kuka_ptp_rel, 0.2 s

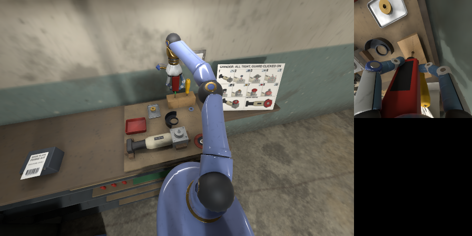R joints -157 -69 -96 42 -70 103 73, 663 -16 176, -4 1 -100, 60 -80 -3, 40, tips 0 -29 145, 6 17 142, -36 7 145. Torso joints 578. Base. Head -14 52. Camera 13 133 696, 60 -15 -78, -25 -97 0

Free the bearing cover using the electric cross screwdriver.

PTP_REL {A1 0.37, A2 -0.33, A3 -0.06, A4 0.87, A5 -0.01, A6 -0.55, A7 0.40}
GRIP(24.7)
